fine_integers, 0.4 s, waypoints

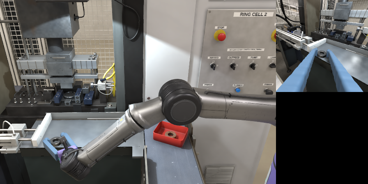R 992 604 28, 89 -24 -38, -26 -97 0, 57. Camera 13 1017 833, 61 -63 -47, -72 -69 0
99159,60425,2788,24718,-3252,16611,5691

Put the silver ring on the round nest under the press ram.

101910,57666,10917,23887,-1633,16559,4747
